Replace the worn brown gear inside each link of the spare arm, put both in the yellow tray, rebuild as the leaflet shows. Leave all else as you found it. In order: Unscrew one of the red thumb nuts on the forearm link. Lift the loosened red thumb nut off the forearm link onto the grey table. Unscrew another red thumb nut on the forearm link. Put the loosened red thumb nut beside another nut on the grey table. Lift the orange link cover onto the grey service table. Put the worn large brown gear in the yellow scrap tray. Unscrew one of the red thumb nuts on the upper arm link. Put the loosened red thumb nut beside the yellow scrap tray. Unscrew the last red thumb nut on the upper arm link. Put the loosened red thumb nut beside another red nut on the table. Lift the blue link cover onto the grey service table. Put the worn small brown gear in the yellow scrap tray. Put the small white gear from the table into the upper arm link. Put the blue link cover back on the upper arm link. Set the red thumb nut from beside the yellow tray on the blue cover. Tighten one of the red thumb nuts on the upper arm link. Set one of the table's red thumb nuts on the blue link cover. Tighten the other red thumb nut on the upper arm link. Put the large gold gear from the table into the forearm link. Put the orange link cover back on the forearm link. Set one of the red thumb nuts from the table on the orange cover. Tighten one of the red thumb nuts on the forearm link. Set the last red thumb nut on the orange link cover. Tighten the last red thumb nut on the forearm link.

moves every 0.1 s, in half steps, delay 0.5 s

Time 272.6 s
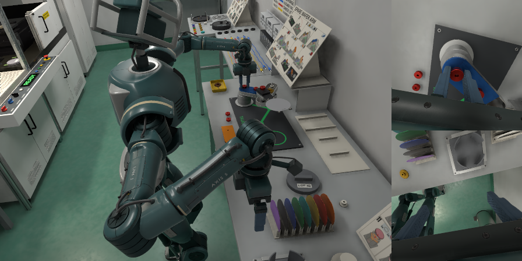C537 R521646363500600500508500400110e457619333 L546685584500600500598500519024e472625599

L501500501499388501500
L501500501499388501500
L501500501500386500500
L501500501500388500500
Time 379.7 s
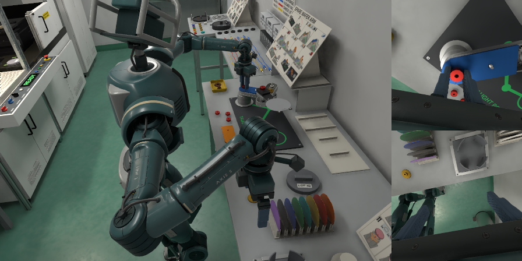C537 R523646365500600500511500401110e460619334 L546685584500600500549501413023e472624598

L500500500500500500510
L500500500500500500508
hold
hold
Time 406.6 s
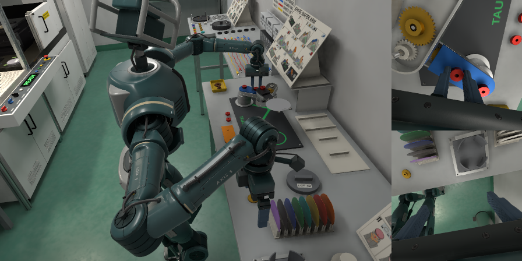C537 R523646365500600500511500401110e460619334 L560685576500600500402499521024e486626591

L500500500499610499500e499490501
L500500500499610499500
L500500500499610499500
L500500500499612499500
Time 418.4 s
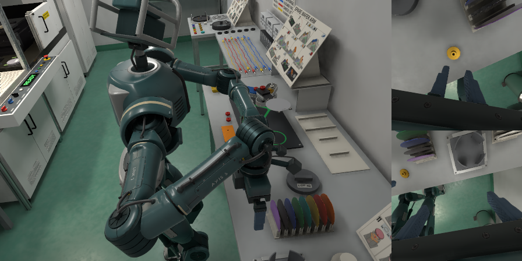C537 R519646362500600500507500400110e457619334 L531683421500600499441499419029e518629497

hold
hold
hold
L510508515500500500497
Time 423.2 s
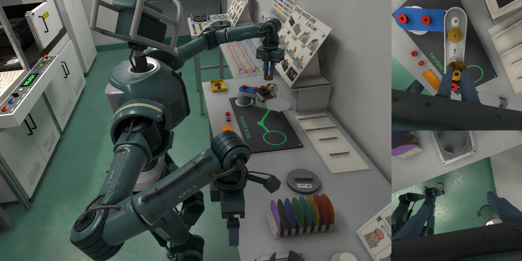C537 R508646354500600500497500400110e441619332 L568653548500600500579500439016e505617582

hold
L494508489
L490516479
L490524482
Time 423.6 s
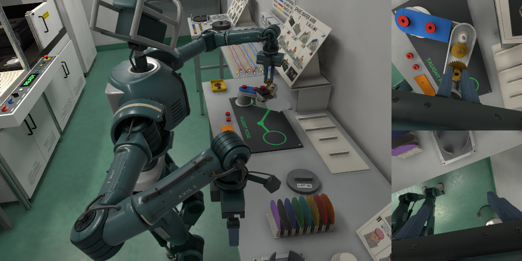C537 R508646354500600500497500400110e441619332 L570661554500600500587500451016e502620584

L493526490e497502503
L497524497
L500520500
L500518500
L500516500
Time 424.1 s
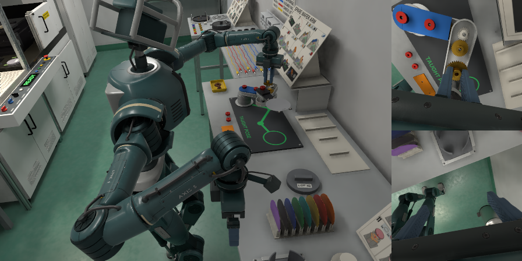C537 R508646354500600500497500400110e441619332 L569663551500600500587500451016e502621584

L500516500
L500516500
L500510500
hold
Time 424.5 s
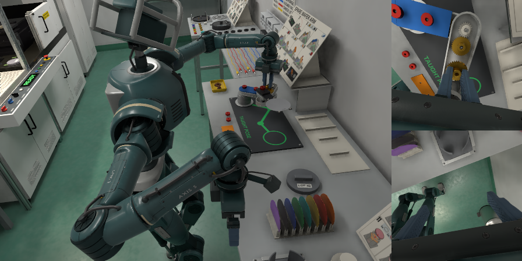C537 R508646354500600500497500400110e441619332 L568668550500600500587500451016e502622585

hold
L500502500
L500500500
L501500501
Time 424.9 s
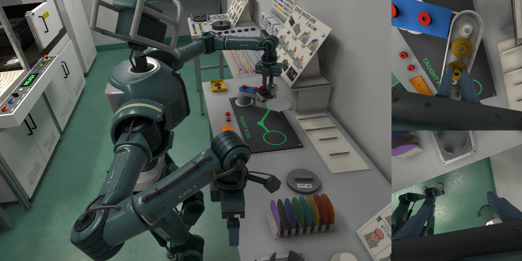C537 R508646354500600500497500400110e441619332 L568671550500600500587500451016e501623585

L501502501
hold
L499502499
L499502499
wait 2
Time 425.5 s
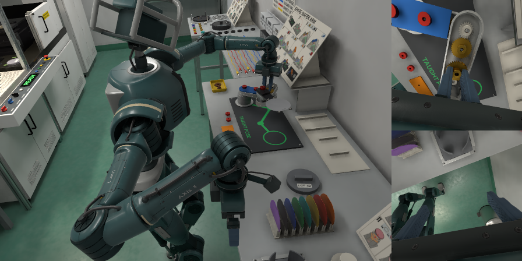C537 R508647354500600500497500400110e441619332 L568671550500600500587500451016e501623585

hold
L500512500
L500524500
L500526500
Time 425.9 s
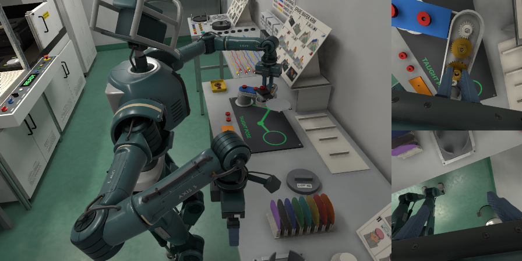C537 R508646354500600500497500400110e441619332 L568672550500600500587500451016e501623585

L500518500
L500510500
hold
hold
L500502500500500500510
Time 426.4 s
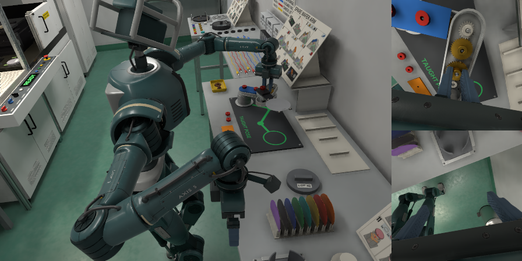C537 R508646354500600500497500400110e441619332 L568674550500600500587500451016e501624585

L500502500500500500507
hold
hold
L500498500
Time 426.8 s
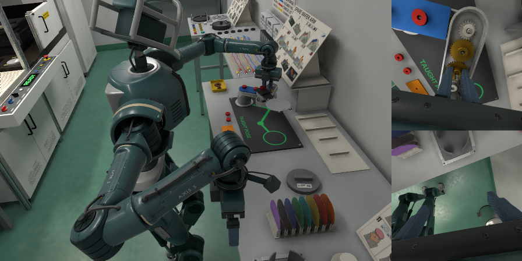C537 R508646354500600500497500400110e441619332 L568677550500600500587500451016e501625585

L500482500
L499460499500498500540
L489430492500494500540
L474412483500490500540
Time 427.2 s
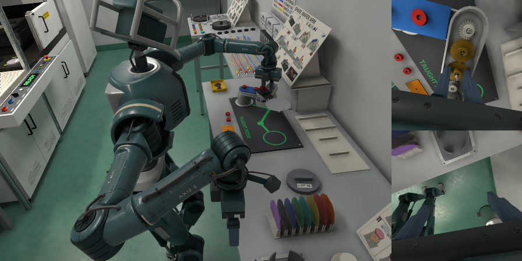C537 R508646354500600500497500400110e441619332 L568677550500600500587500451023e501625585

L450412468500484500540
L426426452499478501500
L411452443500476503500
L406480438500476503500
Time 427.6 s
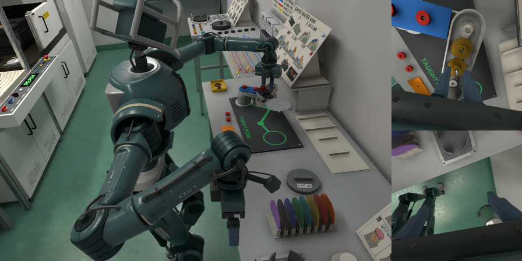C537 R508646354500600500497500400110e441619332 L568671550500600500588500452027e501624585

L408520440500474503500e480502514
L416558445500474503500e483512514
L426586452499474501500e484520507
L436602457499476501500
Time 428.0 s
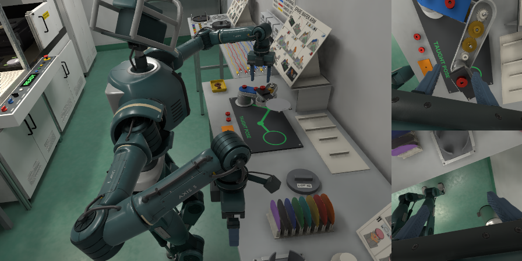C537 R508646354500600500497500400110e441619332 L556654542501600500593499464063e499619587

L440606461499478501500
L446604464499478501500
L450604468499478501500
L457602472500480500500
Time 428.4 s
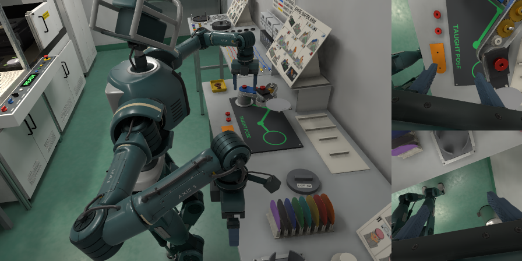C537 R508647354500600500497500400110e441619332 L537660530500600501598500482072e495619590

L473580482500486500500
L487554490499492499500
L496528499
hold
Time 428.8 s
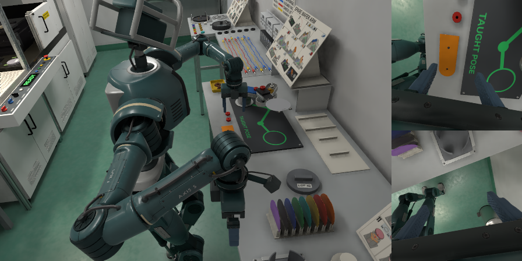C537 R508646354500600500497500400110e441619332 L525683522500600500600500499072e493626590

L500500500
hold
hold
hold
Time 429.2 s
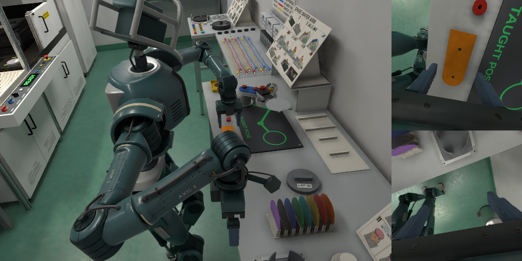C537 R508646354500600500497500400110e441619332 L520697519500600500600500508072e494634589

L500520500500500503496
L501540501
L500550500500500500500e504512496
L500550500
L501534501
L500516500500498500472
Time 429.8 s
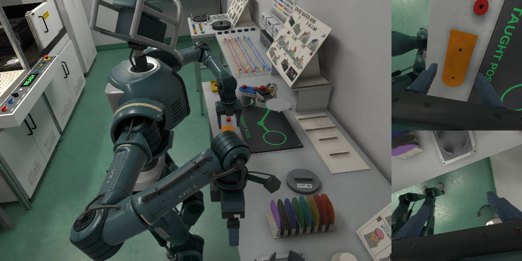C537 R508646354500600500497500400110e441619332 L520699519500600500600500508072e494634589

L500504500
L500500500500500500500
hold
L500498500
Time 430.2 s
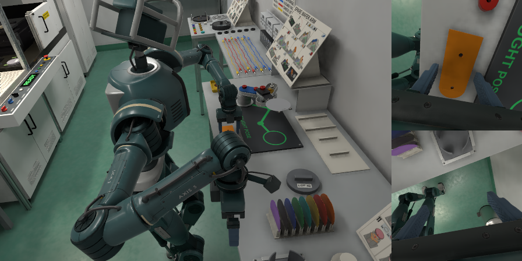C537 R508647354500600500497500400110e441619332 L520709519500600500600500508068e495637588

L500484500
L500460500500496500500
L501428504500474500500
L506400508500452500500
L510390518500438500500
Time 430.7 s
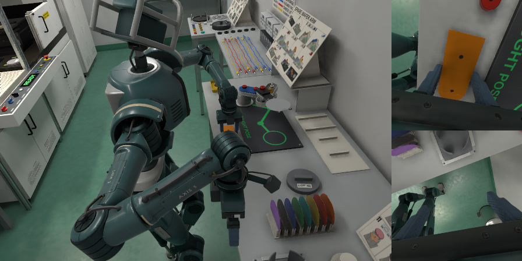C537 R508646354500600500497500400110e441619332 L520710519500600500600500508055e495638587

L516388527501434501500
L520390537501432501500
L524394541501432501500
L529396548501430501500
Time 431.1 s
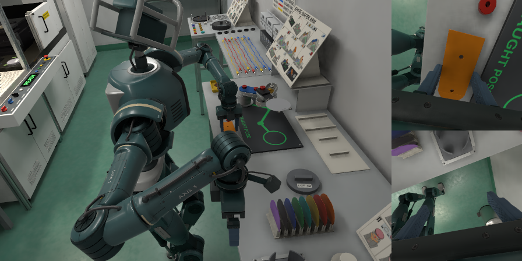C537 R508646354500600500497500400110e441619332 L520704519500600500599500511055e494635589

L534402554500432500500e483462511
L547410558500430500500
L558418560500426500500
L574436562501424501500
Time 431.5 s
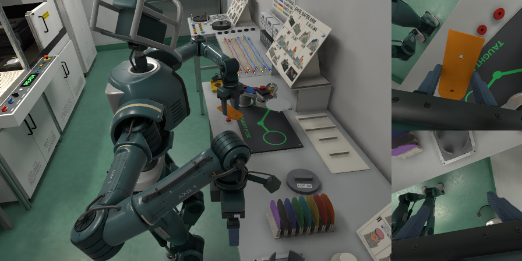C537 R508646354500600500497500400110e441619332 L523678524500600500581500559055e490626592

L587454560501426501500
L598472560503428500500
L602488556501430499500
L605504553501424499500
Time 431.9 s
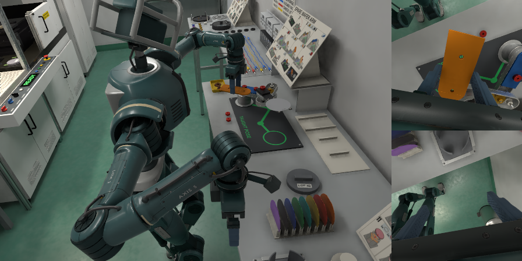C537 R508646354500600500497500400110e441619332 L531657535500600500541500591055e486619594

L604518552501420499500
L589544543503422500500e542502469
L567568532503430500500
L538582518503440497500
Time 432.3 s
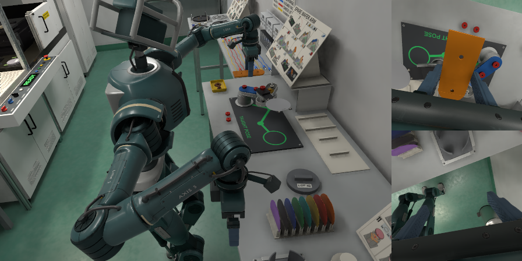C537 R508646354500600500497500400110e441619332 L548646548499600500486500599055e492616591

L511582500501454499500
L494564489501472499500
L491536483
L493516487
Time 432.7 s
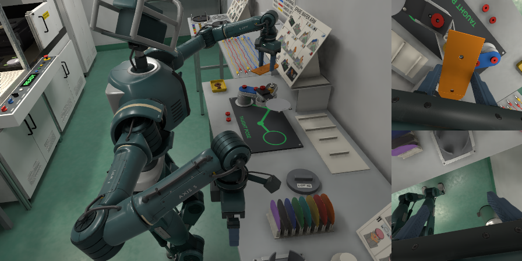C537 R508647354500600500497500400110e441620332 L569649559499600499435500576055e502616585

hold
hold
hold
L500506494
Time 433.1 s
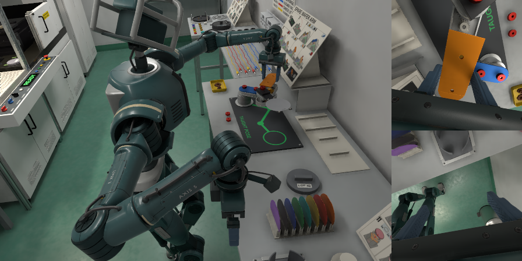C537 R508646354500600500497500400110e442620332 L573665560500600500413500549055e502621584

L499516490
L499522493
L500520497
L500518500
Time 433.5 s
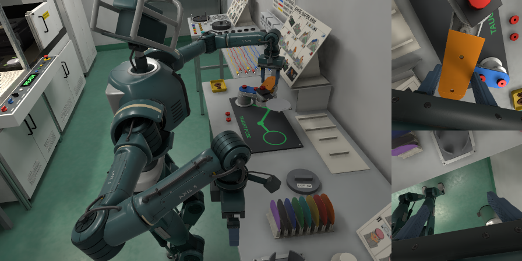C537 R508646354500600500497500400110e442620332 L572667558500600500413500549055e502622585

L500516500
hold
L500502500
hold
